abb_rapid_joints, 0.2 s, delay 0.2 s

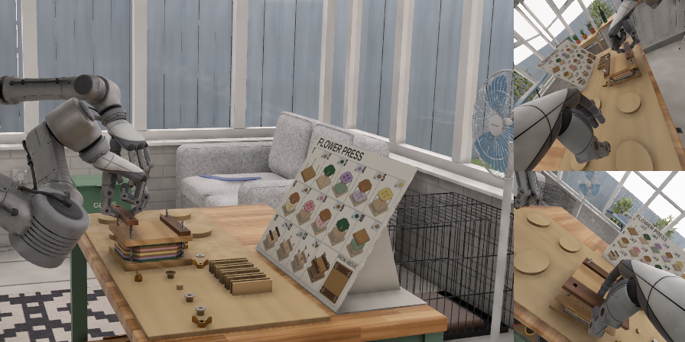R joints 52 21 -60 114 21 -104 76, 592 4 109, 1 0 -100, 100 4 1, 10, tips 16 31 122, 18 66 124, 7 48 67, -11 46 60. L joints 44 67 -40 99 95 -61 -28, 657 317 121, 0 0 -100, -51 86 0, 34, tips 14 -26 134, 25 -75 135, 6 -76 135, -11 -76 131. Torso joints 739. Base. Camera 274 -1629 526, 34 92 -19, 94 -34 3
T_ROB_R: MoveAbsJ [52.3,20.9,-59.6,114.2,20.9,-104.1,75.9], vmax, fine, tool0;
T_ROB_R: g_MoveTo 10.1;
T_ROB_R: Set_thumb [16.5,31.0,122.0];
T_ROB_R: Set_index [18.3,66.3,123.6];
T_ROB_R: Set_middle [7.1,48.4,67.3];
T_ROB_R: Set_ring [-10.8,46.2,60.1];
T_ROB_L: MoveAbsJ [44.2,67.0,-39.6,98.6,95.4,-60.6,-27.8], vmax, fine, tool0;
T_ROB_L: g_MoveTo 33.9;
T_ROB_L: Set_thumb [14.5,-25.6,134.1];
T_ROB_L: Set_index [24.8,-75.4,135.2];
T_ROB_L: Set_middle [6.4,-76.0,135.3];
T_ROB_L: Set_ring [-11.2,-76.0,131.2];
Set_torso [739.2];
Set_base [0.0,0.0,0.0];

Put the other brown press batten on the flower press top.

T_ROB_R: MoveAbsJ [51.0,20.8,-60.7,113.0,19.4,-102.3,75.8], vmax, fine, tool0;
T_ROB_R: g_MoveTo 0.0;
T_ROB_R: Set_thumb [17.4,38.7,119.5];
T_ROB_R: Set_index [19.4,58.9,120.2];
T_ROB_R: Set_middle [7.1,48.4,67.2];
T_ROB_R: Set_ring [-10.8,45.4,60.5];
T_ROB_L: g_MoveTo 33.8;
T_ROB_L: Set_thumb [14.6,-25.6,134.1];
T_ROB_L: Set_index [24.8,-76.1,135.2];
T_ROB_L: Set_middle [6.4,-75.8,136.1];
T_ROB_L: Set_ring [-11.2,-76.3,131.3];
Set_base [-0.1,-0.1,0.0];
